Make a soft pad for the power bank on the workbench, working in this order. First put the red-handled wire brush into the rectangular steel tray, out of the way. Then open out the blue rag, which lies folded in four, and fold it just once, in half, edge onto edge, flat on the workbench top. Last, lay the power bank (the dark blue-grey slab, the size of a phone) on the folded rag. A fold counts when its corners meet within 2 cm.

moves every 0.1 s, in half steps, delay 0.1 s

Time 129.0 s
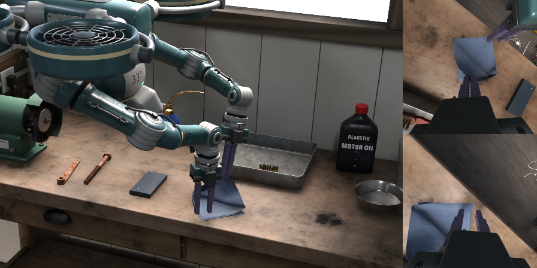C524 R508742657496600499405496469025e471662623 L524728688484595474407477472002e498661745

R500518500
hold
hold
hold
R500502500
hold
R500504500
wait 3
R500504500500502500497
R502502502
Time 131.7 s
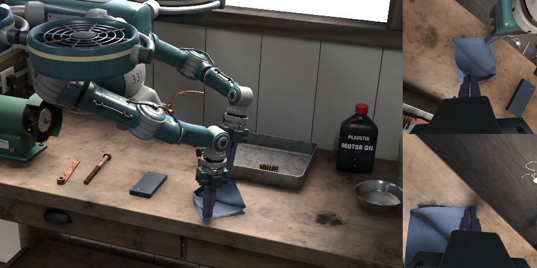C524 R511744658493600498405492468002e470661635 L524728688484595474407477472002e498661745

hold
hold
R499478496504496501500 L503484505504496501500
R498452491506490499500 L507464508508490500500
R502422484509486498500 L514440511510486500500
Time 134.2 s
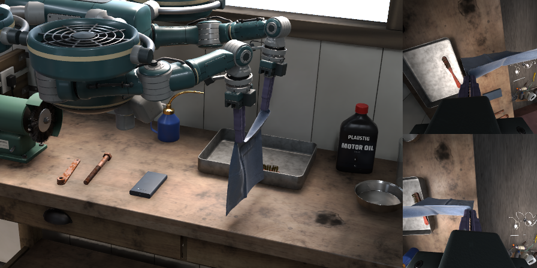C524 R530679646507600504449507414002e478628617 L551679700490599491449487415002e511634733

hold
hold
hold
R489518504502500502500 L489518506
R475534509501500506500 L475536511500498500500
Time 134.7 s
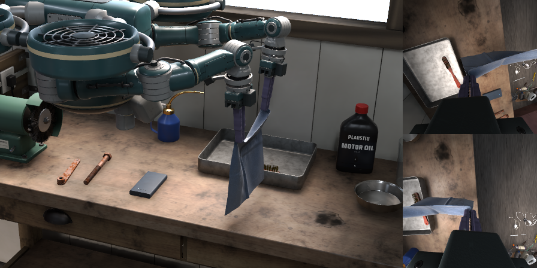C524 R530679646507600504449507414002e478629617 L551679700490599491449487415002e511634734

R462550512502500509500 L462552516
R458556515504500509500 L455556517
R449560517504500509500 L449560519502500498500
R440564522504498509500 L440562522507500497500
R435564525502498509500 L435564525507500497500
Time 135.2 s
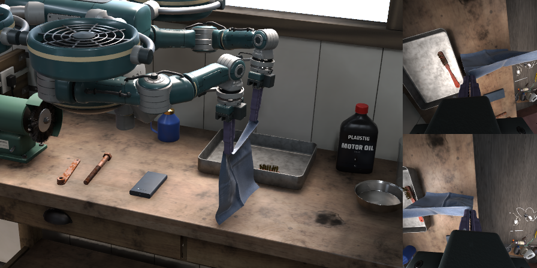C524 R520692649501600506449505414002e476637611 L541692704491599492449488415002e505642747

R435564525504500509500 L433564524506500499500
R435566525502500509500 L433566526504500501500
R436566523503500507500 L435566525504500501500
R435568525503500507500 L435568525
R435566525505500507500 L436568523
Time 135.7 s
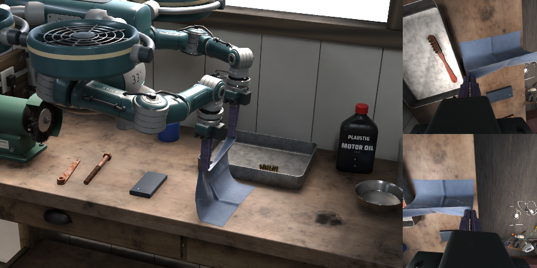C524 R505708655495600508449504414002e473648607 L525708710492600496449493414002e496647758

R438564523505500507500 L439564523
R440564522505500507500e480548496 L441562524
R442562522507500506500 L442562522
R442562522507500506500 L442562522
R444560520507500504500 L442560520
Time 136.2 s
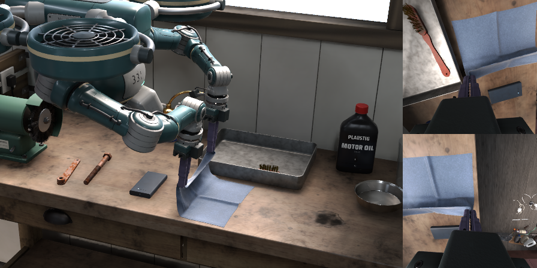C524 R490723661489599512449505414002e469658605 L511723715492600496449493414002e489648765

R444560520507500504500 L444558520
R447552519507500504500 L447552519
R453544518507500506500 L453546518
R457536517505500505500 L455540517
R458534515503500507500 L457536517
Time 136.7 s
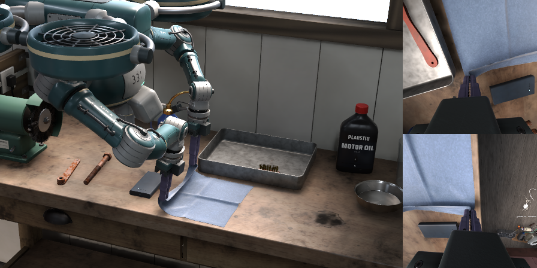C524 R478736666486597518448508415002e464667605 L498736720492600496449493414002e484649767

R460528516503498507500 L460530516
R464524513503498507500 L466526513
R478516507 L478516507
hold
hold
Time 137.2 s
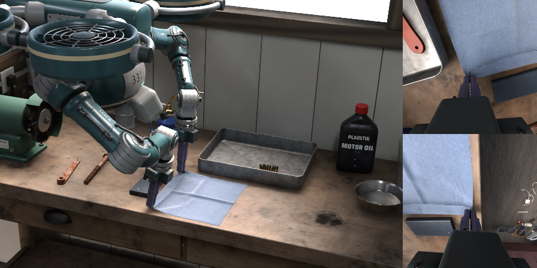C524 R470742669481596519449507414002e462670607 L490742723492600496449493414002e482650769

L502500500
hold
R507490497500500502500 L507490497
R518472494501500504500 L518472494
R533452489503500507500 L533452489500502500500
R544442485503500507500 L546440486
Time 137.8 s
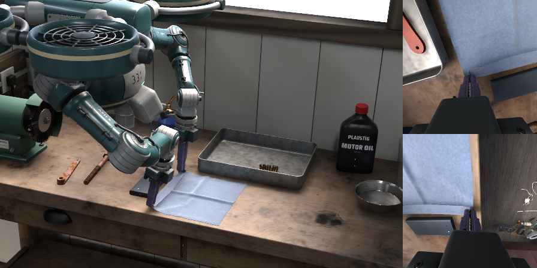C524 R472739668480596520448507415002e463668606 L492739722492600496449493414002e482648769

R558442480502500502500 L558440478498502498500
R569450474497500493500 L572448473497500493500e523492487
R579460468495502487500 L583462469498500491500e531502478
R585474468494502482500 L589474468498500491500
R585494468492502480500 L587496468
